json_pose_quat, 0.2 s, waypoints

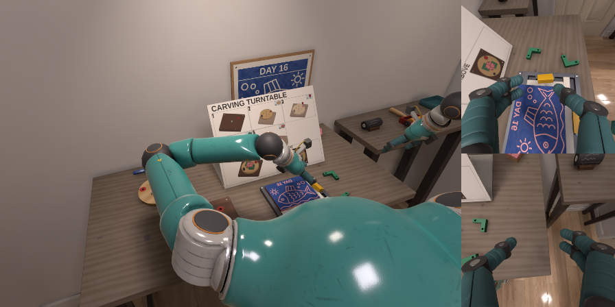R 484 -394 955, 49 8 -87, 24 -97 5, 70, tips 0 -44 146, 12 43 146, -12 43 147. L 428 -75 918, 31 -62 -72, -94 -32 -13, 48, tips 0 33 145, 12 -32 147, -12 -32 146. Base. Camera -184 195 1471, 80 -3 -59, -7 -100 -4
{"right": {"position": [0.484, -0.394, 0.955], "rotation": [0.008, -0.959, -0.124, -0.257], "gripper": 0.070, "thumb": [0.000, -0.044, 0.146], "index": [0.012, 0.043, 0.146], "middle": [-0.012, 0.043, 0.147]}, "left": {"position": [0.428, -0.075, 0.918], "rotation": [0.166, 0.741, -0.557, 0.335], "gripper": 0.048, "thumb": [0.000, 0.033, 0.145], "index": [0.012, -0.032, 0.147], "middle": [-0.012, -0.032, 0.146]}, "base": [0.000, 0.000, 0.000]}

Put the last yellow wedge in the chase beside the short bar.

{"right": {"position": [0.486, -0.402, 0.950], "rotation": [0.003, -0.958, -0.122, -0.258], "middle": [-0.012, 0.043, 0.146]}, "left": {"position": [0.428, -0.106, 0.904], "rotation": [0.175, 0.702, -0.566, 0.395], "index": [0.012, -0.032, 0.146]}}
